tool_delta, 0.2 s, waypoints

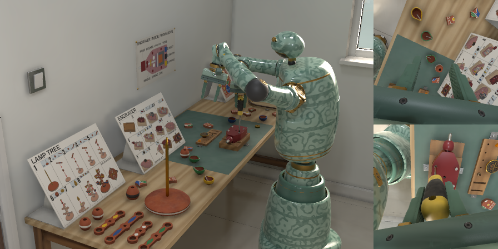R 282 847 2362, 0 100 -1, -99 0 15, 31. L 104 704 2065, -24 96 -14, -95 -20 22, 48. Base. Camera 1079, 0 38 93, 100 -1 0

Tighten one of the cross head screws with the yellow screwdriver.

R499500504500500557469 L500500500500499500500
